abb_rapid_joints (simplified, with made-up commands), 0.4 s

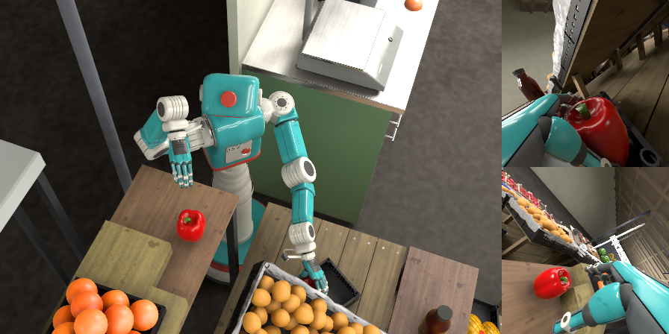R joints 157 37 -74 61 -106 111 -159, 331 -226 447, 29 -13 -95, 95 -10 31, 63, tips 10 -8 81, 14 69 82, 3 70 83, -8 70 80, -19 69 68. L joints 78 -2 -46 36 13 -40 72, 589 13 64, 43 -42 -80, -88 -40 -26, 63, tips 10 14 78, 14 -76 79, 2 -76 79, -9 -76 77, -19 -74 63. Torso joints 238. Camera 1109 -369 1689, -50 20 -84, 38 93 0
T_ROB_R: MoveAbsJ [156.7,36.8,-73.6,61.3,-106.0,111.1,-159.5], v10, fine, tool0;
T_ROB_R: g_MoveTo 63.4;
T_ROB_R: Set_thumb [9.8,-7.6,81.3];
T_ROB_R: Set_index [13.9,69.4,82.1];
T_ROB_R: Set_middle [2.6,69.9,82.7];
T_ROB_R: Set_ring [-8.3,70.1,80.3];
T_ROB_R: Set_little [-18.6,68.7,67.6];
T_ROB_L: MoveAbsJ [78.1,-1.7,-46.1,36.4,13.1,-40.4,71.6], v10, fine, tool0;
T_ROB_L: g_MoveTo 63.4;
T_ROB_L: Set_thumb [9.8,14.1,77.6];
T_ROB_L: Set_index [13.6,-76.0,78.6];
T_ROB_L: Set_middle [2.2,-76.1,79.4];
T_ROB_L: Set_ring [-8.7,-76.1,77.2];
T_ROB_L: Set_little [-19.0,-74.0,63.2];
Set_torso [237.7];

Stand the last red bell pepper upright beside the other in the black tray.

T_ROB_L: MoveAbsJ [74.7,6.0,-44.6,57.7,14.2,-54.1,71.9], v300, fine, tool0;
T_ROB_L: g_MoveTo 63.2;
T_ROB_L: Set_thumb [10.0,14.3,77.5];
T_ROB_L: Set_index [13.5,-75.9,78.6];
T_ROB_L: Set_middle [2.2,-76.2,79.4];
T_ROB_L: Set_ring [-8.6,-76.1,77.1];
